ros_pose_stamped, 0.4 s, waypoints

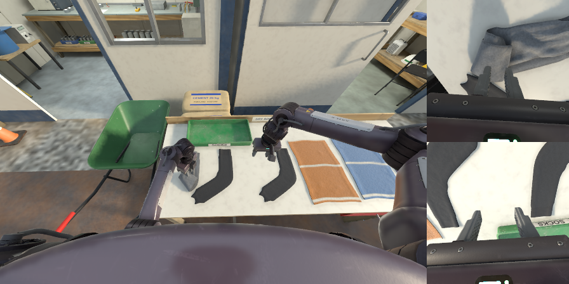R 493 -238 1018, 9 0 -100, 4 100 0, 55. L 447 134 907, -13 5 -99, 89 -44 -14, 22. Base. Head 0 54. Camera 129 -2 1637, 58 0 -81, 0 -100 0
right_pose: {position: {x: 0.4932, y: -0.2375, z: 1.0182}, orientation: {x: 0.018, y: 0.999, z: 0.001, w: 0.043}}
right_gripper: {position: 0.0552}
left_pose: {position: {x: 0.4466, y: 0.1344, z: 0.9065}, orientation: {x: -0.848, y: -0.525, z: 0.039, w: 0.057}}
left_gripper: {position: 0.0224}
base: {forward: 0.0000, left: 0.0000, turn_left: 0.000}
head: {pan: -0.001, tilt: 0.949}

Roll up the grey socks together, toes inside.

right_pose: {position: {x: 0.4931, y: -0.2369, z: 1.0184}, orientation: {x: 0.018, y: 0.999, z: 0.000, w: 0.043}}
left_pose: {position: {x: 0.4005, y: 0.1569, z: 0.9034}, orientation: {x: -0.879, y: -0.464, z: -0.052, w: -0.100}}
base: {forward: 0.0000, left: 0.0001, turn_left: 0.000}
